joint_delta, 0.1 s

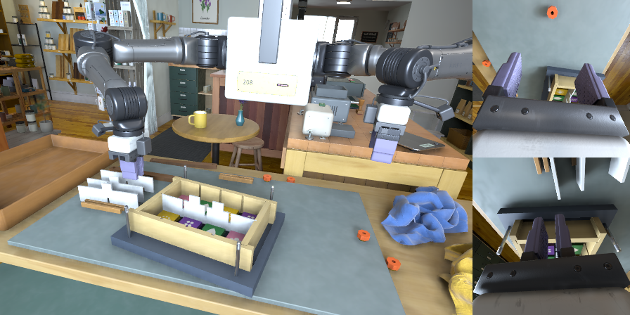R joints 90 49 -106 101 -93 74 -36, 523 -269 135, 0 0 -100, -100 3 0, 15. L joints 101 61 -102 116 94 -86 -45, 461 300 250, 0 0 -100, 98 -17 0, 77. Torso joints 530. Base. Camera 1085 98 454, -91 -17 -39, -21 98 6

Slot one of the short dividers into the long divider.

R496560499498497498419500 L502500501499501498499500 B500500500
